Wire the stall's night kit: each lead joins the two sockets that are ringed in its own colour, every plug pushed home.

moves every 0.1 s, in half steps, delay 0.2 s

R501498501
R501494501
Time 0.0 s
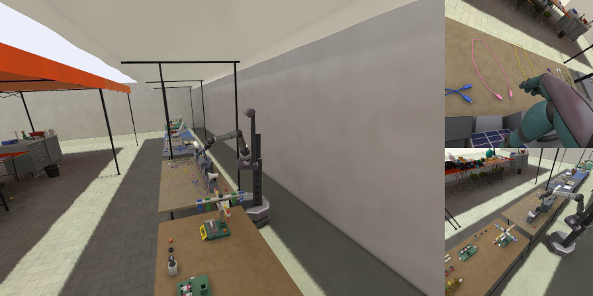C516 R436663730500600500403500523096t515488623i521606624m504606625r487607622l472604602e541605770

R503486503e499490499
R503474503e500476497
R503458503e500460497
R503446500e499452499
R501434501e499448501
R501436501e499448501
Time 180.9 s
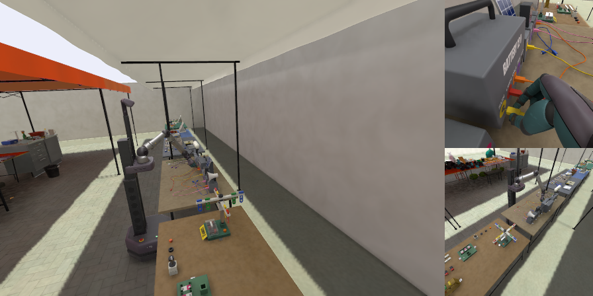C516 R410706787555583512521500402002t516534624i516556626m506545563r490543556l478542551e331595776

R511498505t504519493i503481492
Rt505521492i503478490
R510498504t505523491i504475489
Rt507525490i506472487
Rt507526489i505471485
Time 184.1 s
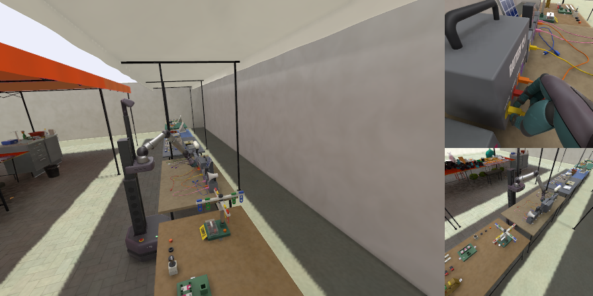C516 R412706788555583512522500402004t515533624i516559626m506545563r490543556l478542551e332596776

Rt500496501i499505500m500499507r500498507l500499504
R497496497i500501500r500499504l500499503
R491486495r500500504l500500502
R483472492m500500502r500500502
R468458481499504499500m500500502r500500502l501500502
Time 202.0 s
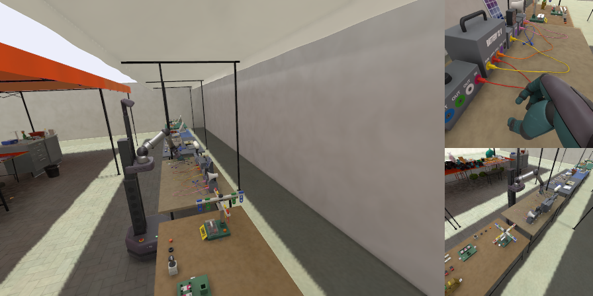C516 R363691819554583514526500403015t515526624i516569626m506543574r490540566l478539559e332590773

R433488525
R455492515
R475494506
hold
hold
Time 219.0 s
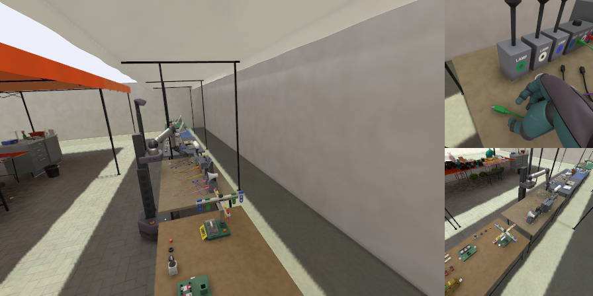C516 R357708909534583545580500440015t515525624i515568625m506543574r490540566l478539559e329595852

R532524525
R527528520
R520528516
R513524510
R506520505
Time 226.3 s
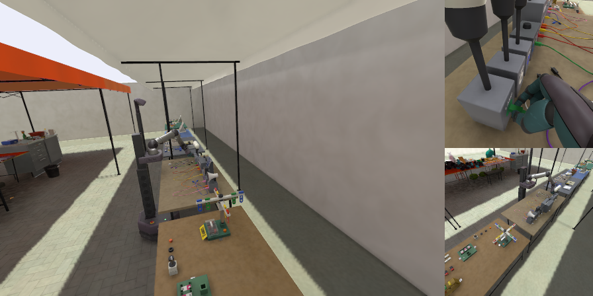C516 R381706896553583514527499404000t514540623i515561625m507545562r490543556l478542550e338607850

hold
R513498507
R506498500
R498498493
R495498490
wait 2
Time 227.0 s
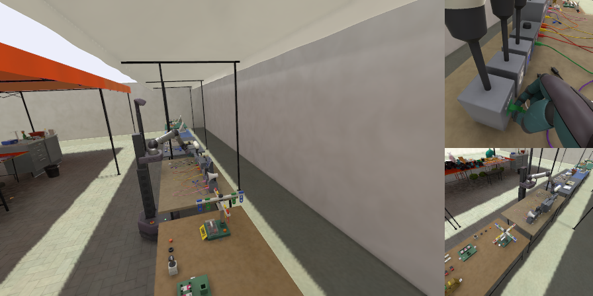C516 R381706896554583515527500404000t514540623i515561625m507545562r490543556l478542550e338606850

R500498494t504527487
hold
hold
Rt501517493i503482493
Rt500503499i500497499
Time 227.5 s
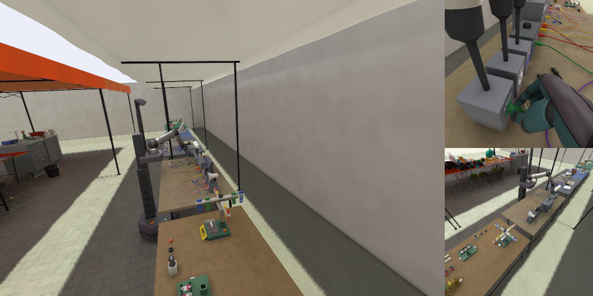C516 R381706896554583515527500404000t515539623i516560625m507545562r490543556l478542550e338605849

Rt500498500i500502500
Rt500497500i499504500
Rt500491500i499508500m500500502r500499501l500499501
Rt501489500i500507500m500497504r500499502l501497503
Ri500504500m500498507r500499505l500499504
Rt500496500m500498505r500499504l501498504
R496494499t500499501m500500506r500499507l501499505
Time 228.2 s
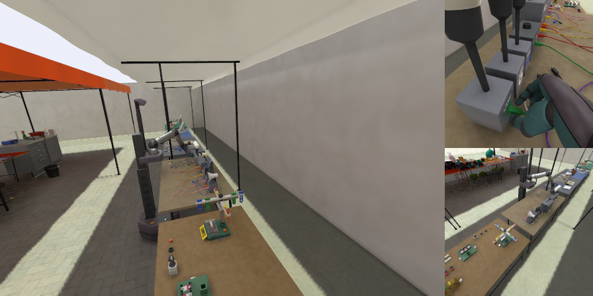C516 R381706895554583515527500404011t515530624i515567625m507544564r490542557l478541552e338605849

R489482495m500500502r500499505
R479468491500502500500i500499500m500500502r500499504l500500503
R470456480500508500500m499500502r500500502
R465454467500516500500l500500501
R466466451500528500500e495470490
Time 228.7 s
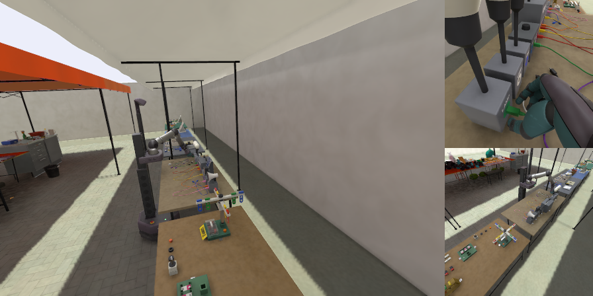C516 R380704895554583515527500404015t515525625i515568625m507543571r490540565l479539558e338603849

R473482439500536500500m500501502
R478494433500542500500l500500501
R482500431500544500500
R482502431500546500500
R484502430500546500500
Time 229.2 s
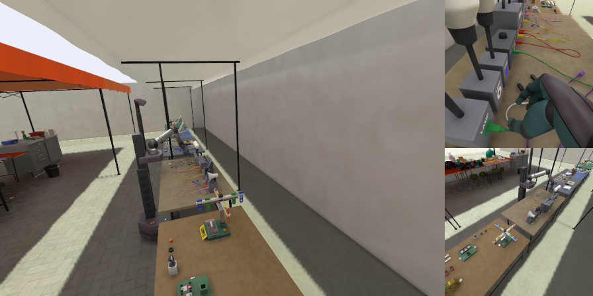C516 R374698885556583504508500400015t515525625i515568625m506543574r490540566l479539559e338597846

R484502430500546500500
R485502431500546500500
R485502431500546500500
R485502431499546501500
R487504430499544501500
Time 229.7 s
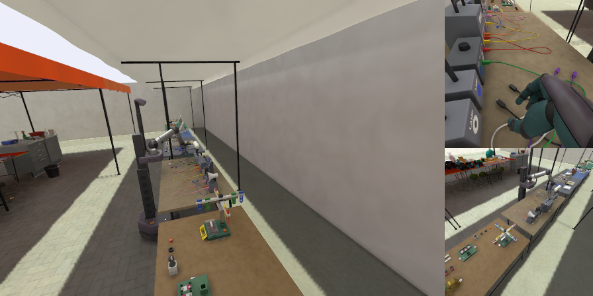C516 R370699870554583486474501403015t515525625i515568625m506543574r490540566l478539560e343596842

R490512435500540500500
R495528444500534500500
R500540456500524500500
R503544470500514500500
R504536484
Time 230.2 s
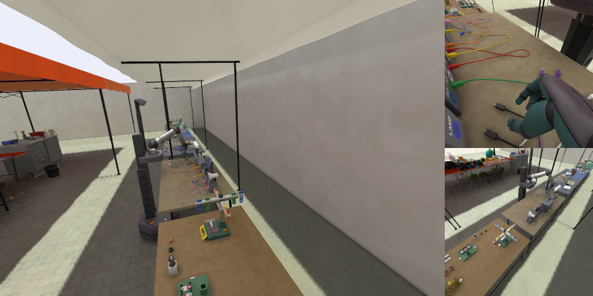C516 R368701855547583470446500416015t515525625i515568625m506543574r490540566l478539560e348596836

R501522493
hold
hold
R500498497
hold
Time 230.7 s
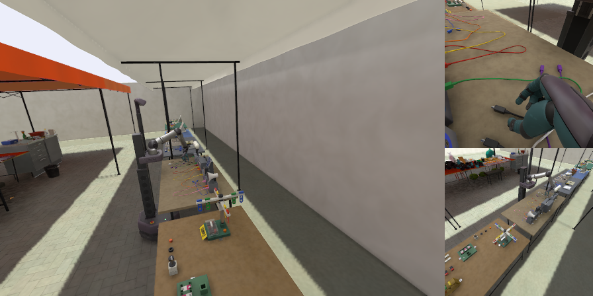C516 R369708852545583467441500419015t515525625i515568625m506543574r490540566l478539560e351601836

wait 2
R505504491
R512510481500502500500
R522520471500504500500
R526524467
R523530470
R516530477500502500500
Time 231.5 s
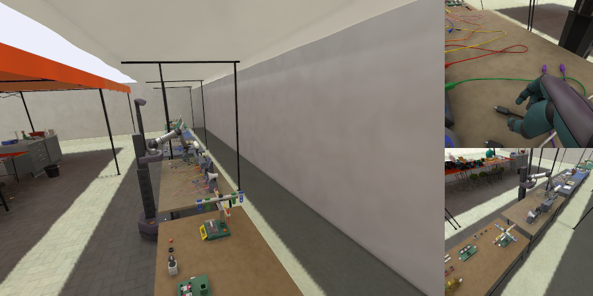C516 R371709849545583466440500420015t515525625i515568625m506543574r490540566l478539560e352602834

R511526486
R507520490
R504512493
hold
R500502497
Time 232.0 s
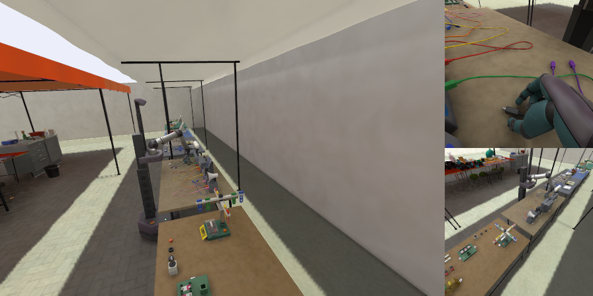C516 R374715845544583465439500421015t515525625i515568625m506543574r490540566l478539560e355606833

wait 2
Rt499506500i500495500
hold
Ri500495500
Rt499506499i500495500
Rt498506499i500495500
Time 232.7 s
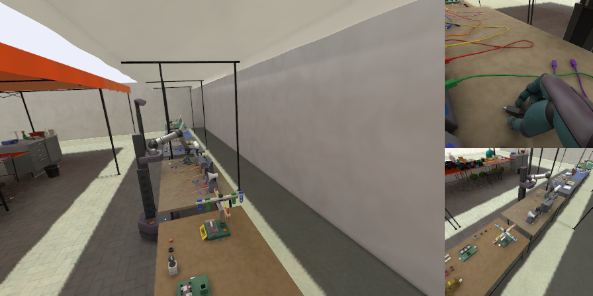C516 R375716845545583466439500421010t516529625i515565626m506543574r490540566l478539560e355607833

Ri501494500
R499500499t499504500i501494500
Rt499500500i500498500
Rt500510497i501489496m500500498r500500499l501500499
Rt502521491i504479490m500500497r500500497l501500497
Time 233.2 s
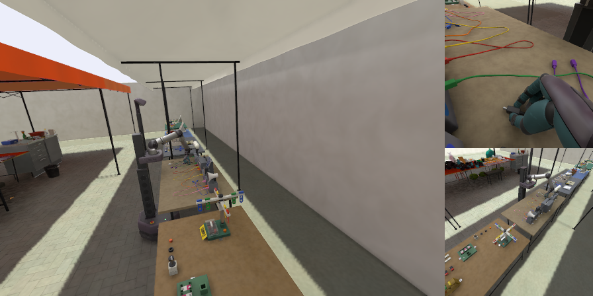C516 R375716845544583465439500421002t516534624i516559626m506543574r490540566l478539560e355607833

Rt502528488i505473487m500500497
Rt502523490i502477489m500500497r500500497l501500497
Rt502519493i497481491m500500497r500500497l501501497
Rt504521491i501478489m500500497
R497492500t504524489i505476488m500500497r500500497l500500498
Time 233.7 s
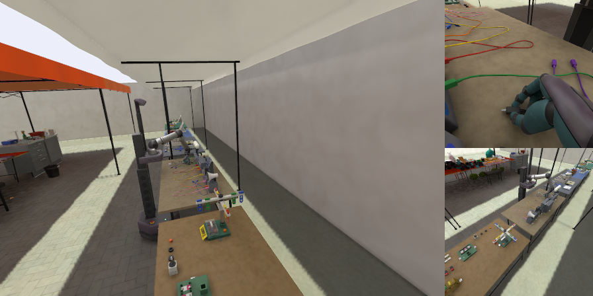C516 R375716845544583465439500421000t515536624i519557626m506543571r490540563l479539557e355607833

R496478502t504522491i505478490m500500497r500500497l500500498
R493454502t503514495i502486494m500500497l500500498
R490430502t502510497i502489496m500500497r500501497l500501498
R490418482500498500500m500500497
R491414451500494500500m500501498l500501499e486412459
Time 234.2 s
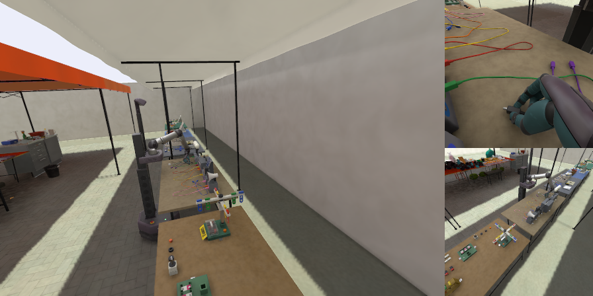C516 R374713845544583466439500421000t516536624i516557625m506544566r490540559l479540553e354604833

R497426415500488500500m500501498r499501499l500501499
R504444388500486500500
R506460374500484500500
R507468367500484500500r500502499l500501500
R506470365500484500500
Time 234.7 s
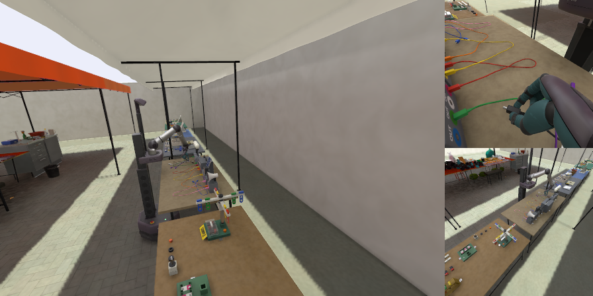C516 R374697834546583468444500417001t516535624i516557625m506545563r490542556l478541551e352587823

R506472365500484500500
R507472367499484501500
R507474367499484501500
R507476364500484500500
R506478365500484500500
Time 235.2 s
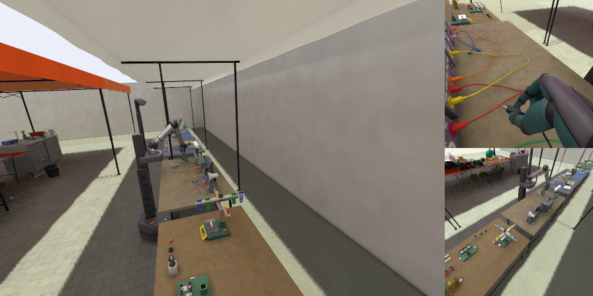C516 R376691807550583475454500411001t517535624i516557625m506545563r490543556l478542551e349572808

R507480364500484500500
R507482364500484500500t501515495i502486495
R507484364500484500500t501513496i502488496
R506486365500484500500t501516494i503485494
R506490365500484500500t501518493i503482492
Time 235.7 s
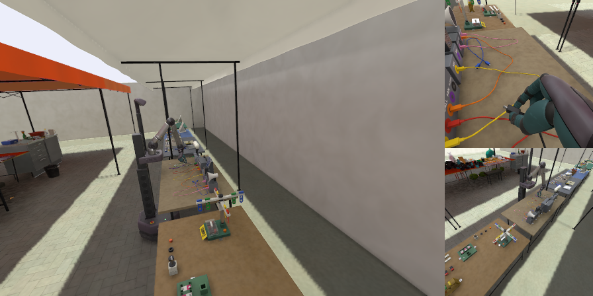C516 R378687778552583481465500406001t517535624i516557625m506545563r490543556l478542551e344562793

R506492365500484500500t502521492i504479491
R507494364499482499500t502523490i505477489
R507496364499482499500t502526489i505475488
R507498364500482500500
R506500365500484500500
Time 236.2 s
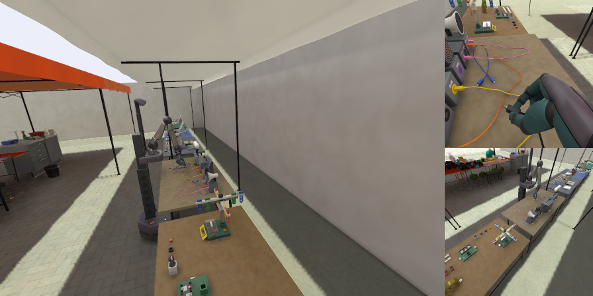C516 R381685750554583488477500403000t517536624i516557625m506545563r490543556l478542551e339558781

R507500364500484500500
R507502364499484499500
R507504364499482499500
R506506365500482500500e477520396
R506508365500482500500e471524393
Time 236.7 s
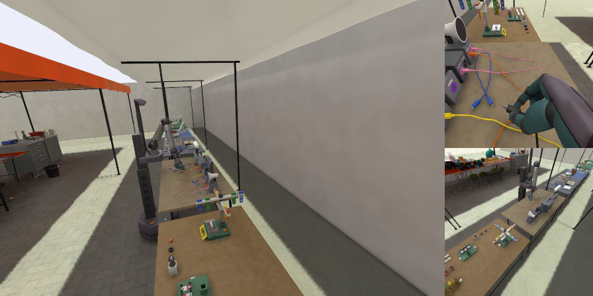C516 R383685721556583494489500401000t517536624i516557625m506545563r490543556l478542551e338559764

R507510367500484500500e466528393
R507512367499482499500
R510512367499482499500
R507514367499482499500
R509516368500484500500
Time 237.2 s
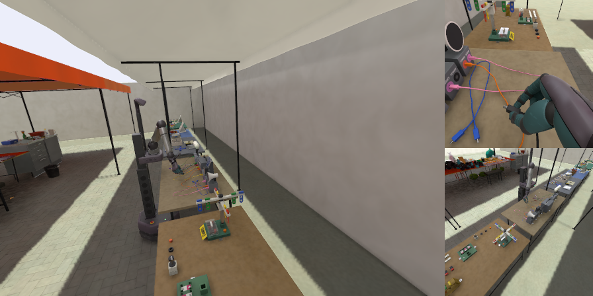C516 R385688692556583502502501400000t517536624i516557625m506545563r490543556l478542551e332564742

R507518367500484500500
R509518368500484500500
R509518368499484499500
R509516368499482499500
R522518383499484499500
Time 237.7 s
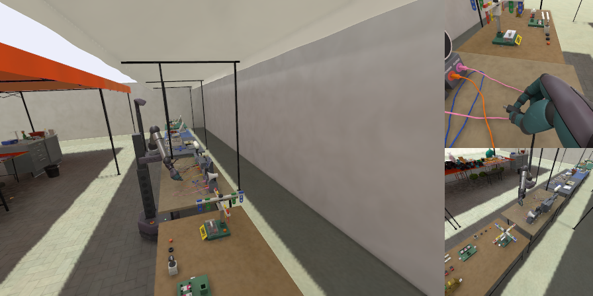C516 R388692664555583509515501401000t517536624i516557625m506545563r490543556l478542551e319576719

R545518408499484499500
R572518458499486499500
R591516514
R601514559499494499500
R606512583t500518493i503482493
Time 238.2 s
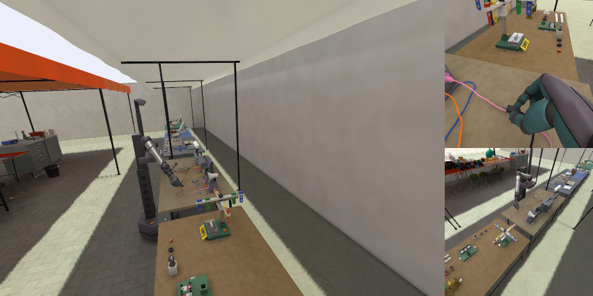C516 R395696642554583515527501404000t517536624i516557625m506545563r490543556l478542551e304598702

R604510587t499511496i502489496
R603510586500498500500
R600510583500496500500
R596512576
R587518565
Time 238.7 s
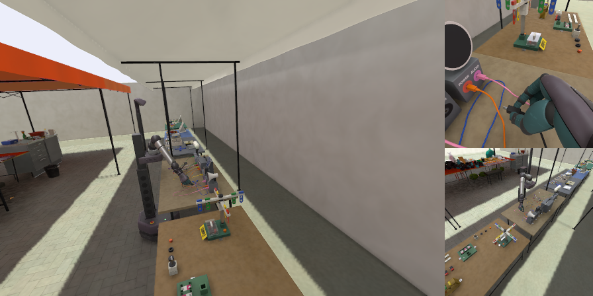C516 R417699657554583517530500405001t516536624i516558625m506545563r490543556l478542551e328596711

R575524552
R560524535
R546522521
R529516513
hold
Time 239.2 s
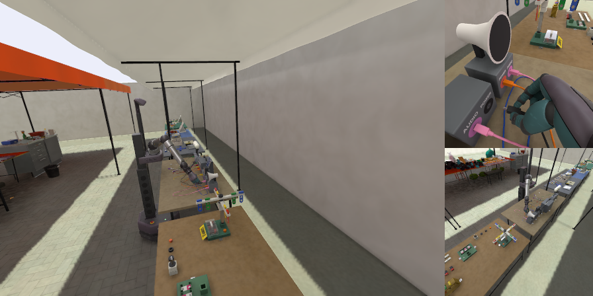C516 R435704670553583518531500405001t515536624i516558625m506545563r490543556l478542551e345600723

hold
Rt502511497
hold
hold
hold
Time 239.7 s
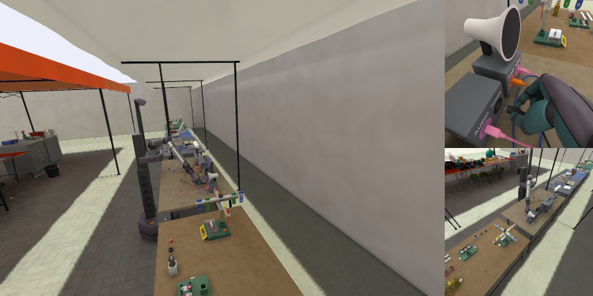C516 R439706671553583518531500405001t515536624i516558625m506545563r490543556l478542551e349603725

hold
hold
R497498503
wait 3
R503498503500504500500
R509498505500510500500
R512498508
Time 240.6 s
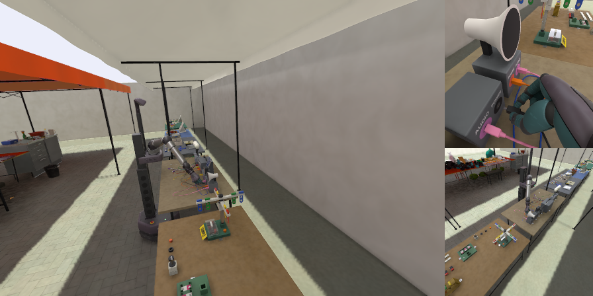C516 R439706672553583518531500405001t516535624i516558625m506545563r490543556l478542551e349603725

R513498507
R510496504
R510496504
R509496505
R507498507
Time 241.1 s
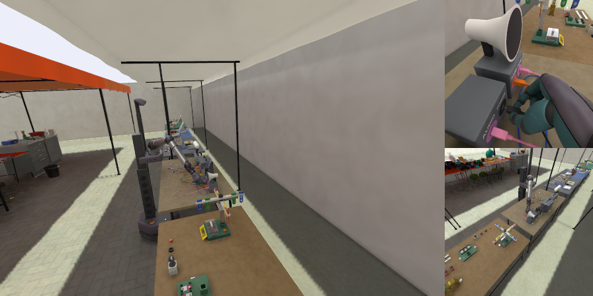C516 R442706673554583515527500404001t516535624i516558625m506545563r490543556l478542551e353604730

R507498507t503513495i502488495
R509498508t503516494i502485494
Rt503518493i503482493
Rt504520492i504479491
Rt504522491i504476490
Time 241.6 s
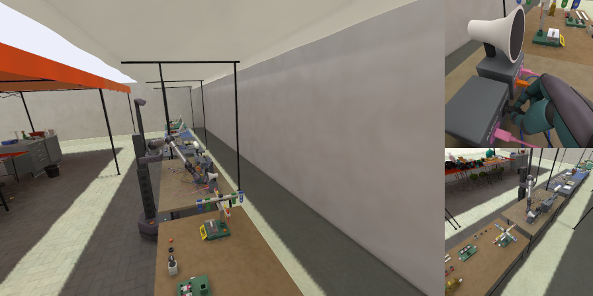C516 R443706673554583515527500404000t515536623i516558625m506545563r490543556l478542551e354604731

Rt505525489i505474488
hold
Rt505524489i504473487
R506498508t505526488i505472486
R509496511
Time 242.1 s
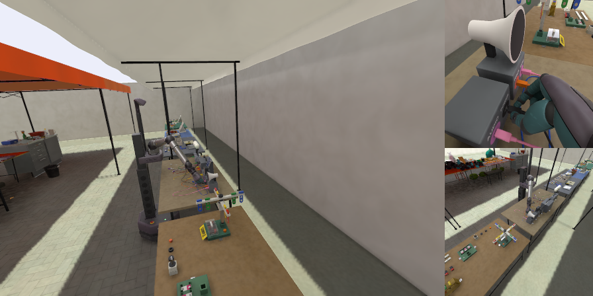C516 R443706673554583515527500404000t515537623i516558625m506545562r490543556l478542551e355604731

R512498514i506471486
R516500515
R516502515
R516500515
R516498515
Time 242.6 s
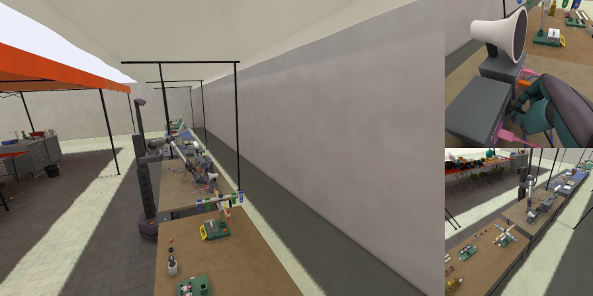C516 R444706674554583515526500404000t515538623i516558625m506545562r490543556l478542551e356605732

hold
hold
R503498506
R493498496
R493498496
R494498497
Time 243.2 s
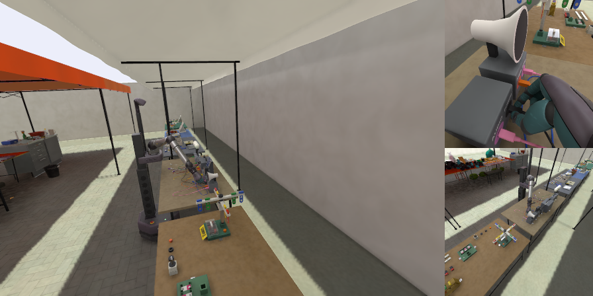C516 R444706674553583515526500403000t515538623i516559626m506545562r490543556l478542551e356605733

hold
hold
Rt504518493i504480491
Rt501506498i501493498
Rt499499500i499501500
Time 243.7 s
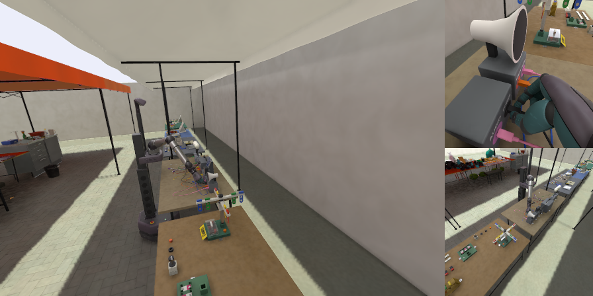C516 R444706673554583515527500404000t516537623i516558625m506545562r490543556l478542551e355605731

Rt498497500i497503500
Rt499496500i498505500
Rt499491500i499509499m500499505r500498504l501498503
Rl500499503
Ri500504500m500499508r500498507l500499504
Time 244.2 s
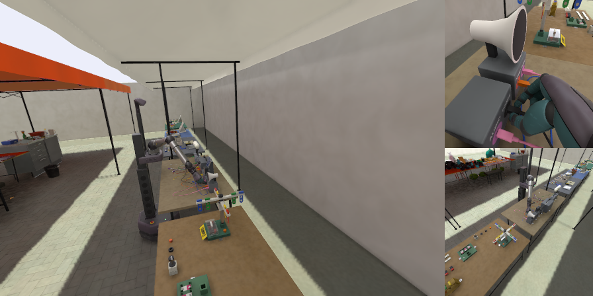C516 R444706673554583515527500404005t516533624i516561626m506545562r490543556l478542551e355605731

R496496502t500498501r500500504l500499502
R490486499m500501504r500500502l501498504
R480472498m500500502r500500502l501499504
R466454504500496500500m500500502r500500502
R454442517500490500500m500500502r500500502
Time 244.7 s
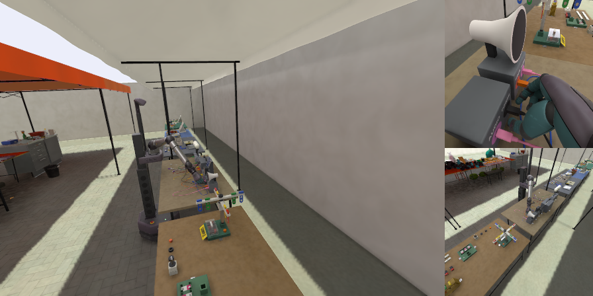C516 R443706673554583515527500404015t515525624i515568625m506543571r490541562l478540556e354604731

R443442546500480500500m500500502r500500502l500500501
R439448574500472500500
R439456597500464500500r500499501
R440460608500460500500e413436470
R440462611500458500500e411448469
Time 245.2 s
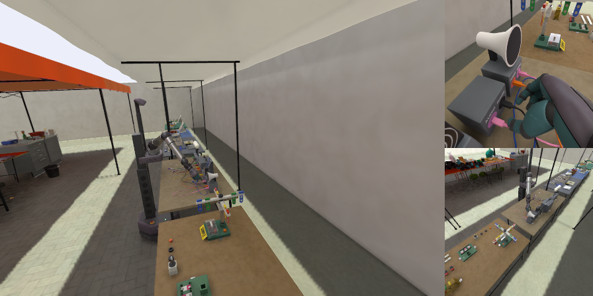C516 R434695679552583520535500407015t515526625i515568626m507543574r490541565l479539559e344590727

R438466612500458500500e410458467
R438470612501458499500e407470465
R438474612501458499500e408480463
R438478615501458499500e411488463
R438482615500458500500e414498463
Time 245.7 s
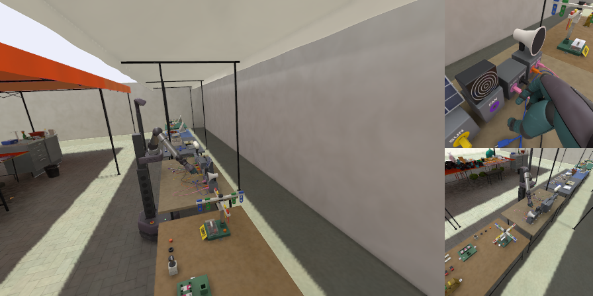C516 R421688702544583533561500421015t515526625i515568625m507543574r490540566l478539560e326578721

R438486615500456500500e418506461
R438492615500456500500
R438498615501456501500
R438502615503458500500
R440506616503458500500
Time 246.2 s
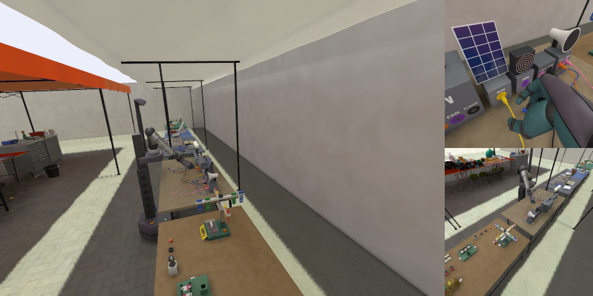C516 R407685726532583545582500443015t515526625i515568625m507543574r490540566l478539560e310576715

R440512616501458499500
R441518615500458500500
R440522614500458500500
R441526615501460501500
R441532612501460501500
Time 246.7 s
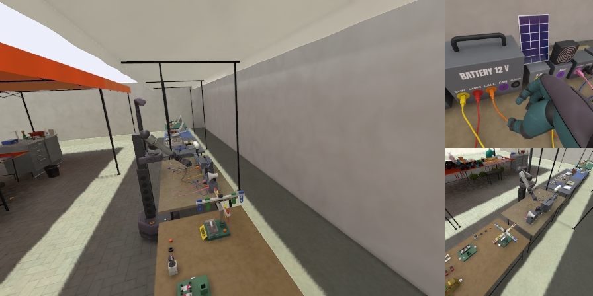C516 R394687751516583553596500470015t515526625i515568625m507543574r490540566l478539560e300583708

R443534613500460500500
R443538613500460500500
R442540611500460500500e574512512
R448544605500464500500e587512521
R456550588500470500500e597512531
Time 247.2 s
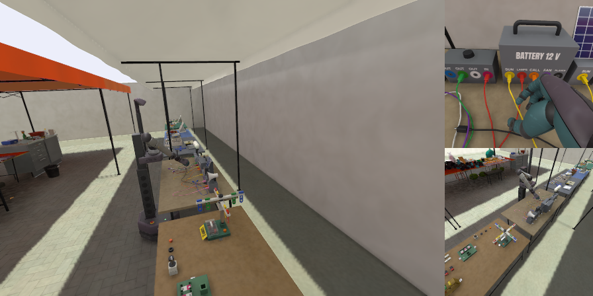C516 R381693775500583555600500500015t515526625i515568625m507543574r490540566l478539560e305589706

R465554569500478500500e597516534
R479552543e581522527
R488546524e560524518
R496530510e534518510
Re517508505
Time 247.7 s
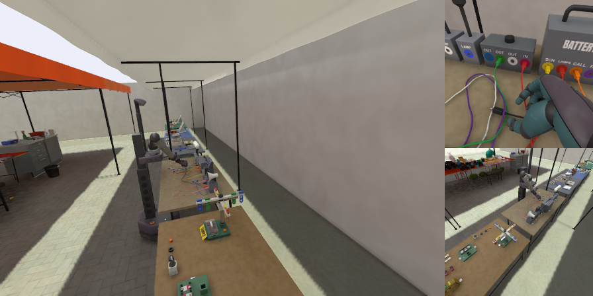C516 R371704792489583554598500520015t515526625i515568625m507543574r490540566l478539560e324592711

R499502501500500500500
hold
hold
hold
hold
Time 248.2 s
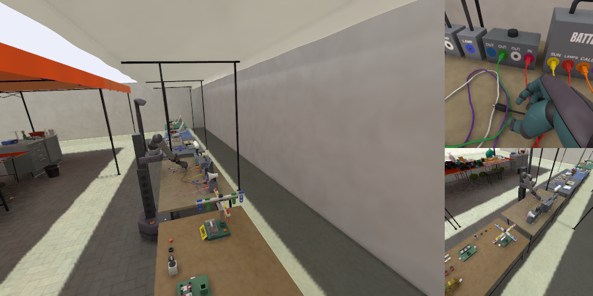C516 R371708793488583554598500521015t515526625i515568625m507543574r490540566l478539560e328594712

R500500500
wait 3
R508510497500498500500t500506500i500495500
R517522494501496499500
R521534492501494499500t500502499i500498499
R518536492t500508498i501492498m500500499r500500499l500500499
R510534495t500501500i500499500m499500500r500500501l501500500
R504528498r500500501
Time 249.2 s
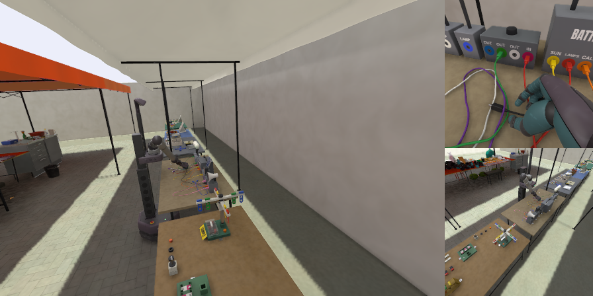C516 R373711793487583555597500523008t515530625i515564625m507543574r490540566l478539560e328600710

Rm500500501r500500501
hold
R499502499
Rt499499500
hold
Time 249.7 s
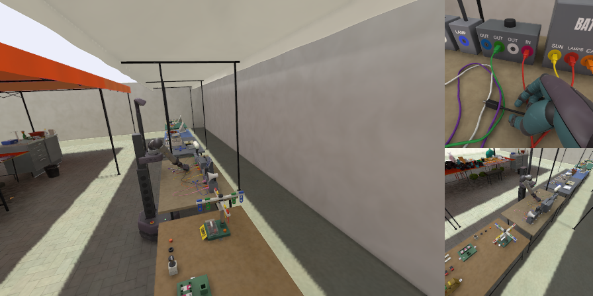C516 R375716792487583555597500524006t516532624i516563625m506543574r490540566l479539559e329606708

hold
Rt498504500i500496500
hold
Ri500495500
Rt499505500i501495500
Rt499505500i501495500
Rt498506500i500495500
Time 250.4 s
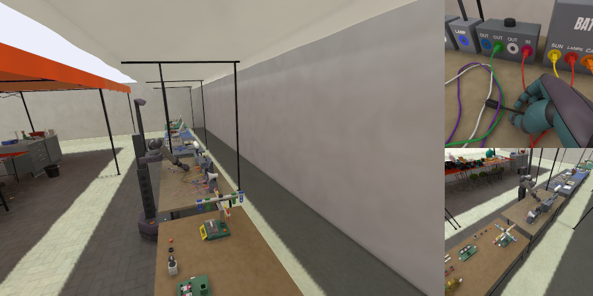C516 R375716792487583555597500524002t517534625i516559625m506543574r490540566l479539559e328606708

Rt498506500i500495500
Rt498508499i501495499
Rt498509499i501494499
R499502501i500497499
Rt499515494i502486495m500500498r500500498l500500499
